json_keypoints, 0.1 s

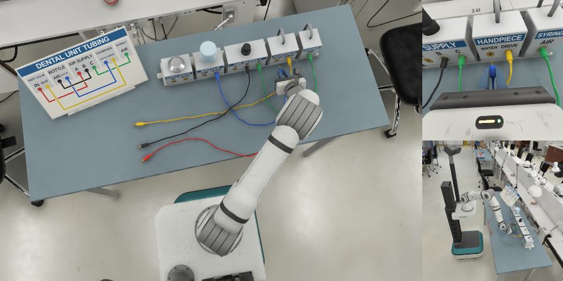R 627 -363 61, 80 3 -60, 3 -100 0, 14. Base. Camera 108 18 1367, 21 -3 -98, -16 -99 0
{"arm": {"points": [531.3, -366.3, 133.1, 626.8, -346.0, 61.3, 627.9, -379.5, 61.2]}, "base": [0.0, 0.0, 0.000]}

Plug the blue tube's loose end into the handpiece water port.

{"arm": {"points": [544.9, -364.4, 127.1, 640.2, -348.5, 55.2, 641.4, -368.7, 55.1]}}
